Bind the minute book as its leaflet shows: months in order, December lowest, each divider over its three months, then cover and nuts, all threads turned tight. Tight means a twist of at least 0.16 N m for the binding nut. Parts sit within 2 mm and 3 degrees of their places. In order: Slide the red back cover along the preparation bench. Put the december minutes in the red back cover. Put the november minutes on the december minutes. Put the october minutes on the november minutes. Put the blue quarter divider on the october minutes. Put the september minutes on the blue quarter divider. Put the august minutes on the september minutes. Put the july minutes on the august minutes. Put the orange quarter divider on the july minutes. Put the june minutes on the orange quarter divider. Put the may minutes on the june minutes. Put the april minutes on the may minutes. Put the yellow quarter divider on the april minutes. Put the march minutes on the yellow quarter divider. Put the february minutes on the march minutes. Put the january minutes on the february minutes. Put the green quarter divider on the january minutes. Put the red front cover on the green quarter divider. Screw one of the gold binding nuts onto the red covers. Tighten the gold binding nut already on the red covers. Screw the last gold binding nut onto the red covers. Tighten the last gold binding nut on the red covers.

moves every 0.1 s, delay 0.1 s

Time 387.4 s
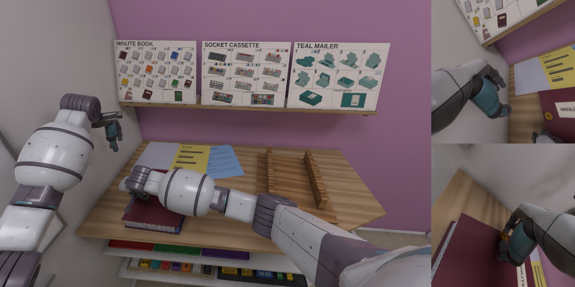C533 R411666396512593535411495545010t524536633i526577635m509556579e539617336 L389610420499600505525506403052t521478653i530406654m506406654e394599285 E474534

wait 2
Rt501503499i501496499
R499500500t500501500i500499500
Rt500499500i500501500
hold
Rt500499499i500501499
hold
Rt500497500i499503500
Rt500497500
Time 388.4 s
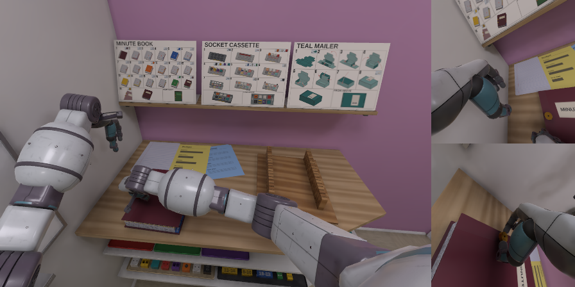C533 R411666396512593535411494545015t524533633i526580635m509556579e538617336 L389610420499600505525506403052t521478653i530406654m506406654e394599285 E474534

Rt500497500i500502500
Rt500499500i500502500m500499504
Rt500501500m500500507
Rt500502500m500500507
